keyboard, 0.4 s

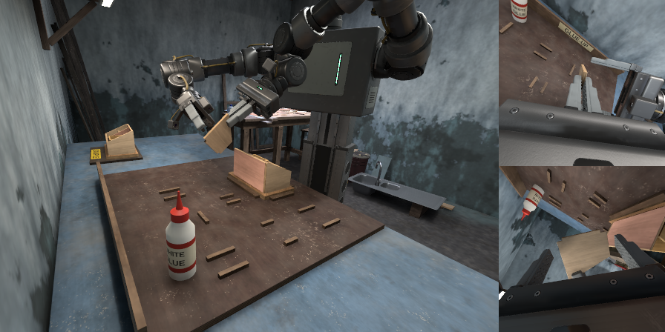R -92 135 604, 52 50 -69, 36 61 71, 104. L -44 91 589, -71 56 -43, -67 -35 65, 5. Base. Camera 292, 2 33 94, 100 -5 0

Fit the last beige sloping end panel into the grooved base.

R> a43 r38 w41 L> d3 r7 w19 i2 e4 l10 x5
